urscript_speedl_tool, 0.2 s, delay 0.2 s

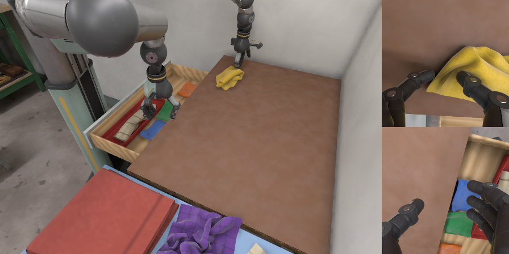R -112 529 609, -1 100 0, -98 -1 19, 60, tips 0 -39 145, 23 38 147, 0 38 147, -23 38 146. L 236 586 1048, 1 100 0, -45 0 -89, 29, tips 0 24 145, 23 -101 131, 0 -23 146, -23 -103 129. Base. Camera 1429, -1 70 71, 100 2 0

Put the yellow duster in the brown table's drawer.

speedl(in_tool([0.000, 0.000, 0.000, 0.00, 0.00, 0.00]), a=5) # right
rq_move(133) # right
set_thumb([0.000, 0.000, 0.000]) # right
set_index([0.000, 0.000, 0.000]) # right
set_middle([0.000, 0.000, 0.000]) # right
set_ring([0.000, 0.000, 0.000]) # right
speedl(in_tool([0.001, 0.009, -0.124, 0.00, 0.00, -0.52]), a=5) # left
rq_move(194) # left
set_thumb([0.000, 0.000, 0.000]) # left
set_index([0.000, 0.000, 0.000]) # left
set_middle([0.000, 0.000, 0.000]) # left
set_ring([0.000, 0.000, 0.000]) # left
set_base([0.000, 0.000, 0.00])
